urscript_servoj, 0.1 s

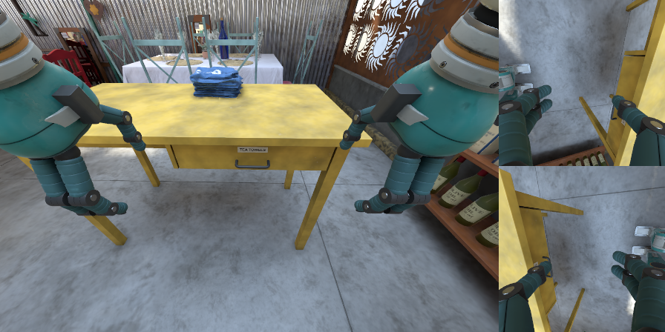R joints 115 56 -125 133 -122 50 110, 380 -164 884, 31 1 -95, -95 0 -31, 90, tips 0 -54 146, 12 53 147, -12 52 147. L joints 112 61 -123 134 -121 52 105, 377 186 883, 30 1 -95, 95 0 30, 90, tips 0 54 145, 12 -53 147, -12 -53 147. Torso joints 483. Base. Head 0 40. Camera 193 0 1049, 77 0 -64, 0 -100 0
servoj([2.0055, 0.9808, -2.1842, 2.3145, -2.1244, 0.8641, 1.9191]) # right
rq_move(73) # right
set_thumb([0.000, -0.054, 0.146]) # right
set_index([0.012, 0.053, 0.147]) # right
set_middle([-0.012, 0.052, 0.147]) # right
servoj([1.9519, 1.0648, -2.1448, 2.3324, -2.1168, 0.9140, 1.8387]) # left
rq_move(74) # left
set_thumb([0.000, 0.054, 0.145]) # left
set_index([0.012, -0.053, 0.147]) # left
set_middle([-0.012, -0.053, 0.147]) # left
set_torso([0.483])
set_base([0.000, 0.000, 0.0000])
set_head([-0.0002, 0.6978])

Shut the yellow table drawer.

halt
